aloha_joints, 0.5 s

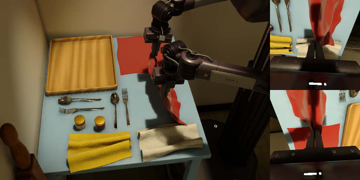R joints -21 7 -9 113 -26 -85 -53, 344 -157 158, 10 1 -100, 100 0 10, 2. L joints -11 9 -24 107 -38 -88 -27, 345 75 159, 10 0 -100, -100 0 -10, 2. Torso joints 945. Base. Camera 548 810 1039, -8 -65 -75, -99 12 0
[-0.191, 0.165, -0.425, 1.872, -0.656, -1.529, -0.465, 0.02, -0.368, 0.118, -0.160, 1.976, -0.458, -1.485, -0.917, 0.02, 0.945, 0.000, 0.000, 0.000]

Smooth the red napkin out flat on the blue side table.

[-0.271, 0.277, -0.497, 2.237, -0.651, -1.641, -0.363, 0.03, -0.523, 0.231, -0.188, 2.350, -0.451, -1.517, -0.823, 0.03, 0.945, 0.000, 0.000, 0.000]
